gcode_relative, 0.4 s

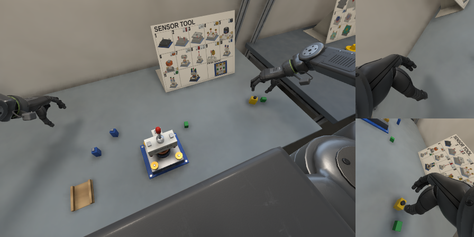R 403 -546 97, 0 -1 -100, 66 75 -1, 44, tips 13 11 105, 20 68 105, 5 67 105, -9 34 56, -18 32 50. L 569 265 132, 0 -1 -100, -90 43 0, 66, tips 12 0 104, 20 -78 105, 5 -79 106, -8 -34 56, -18 -33 50. Base. Head -23 57. Camera 116 -24 584, 50 -21 -84, -39 -92 0

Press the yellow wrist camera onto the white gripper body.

T1 G91 G1 X1.0 Y-2.1 Z-1.7 A0.0 B0.0 C0.0 S43.7
T2 G91 G1 X1.1 Y-2.2 Z-0.1 A0.0 B0.0 C0.0 S66.6
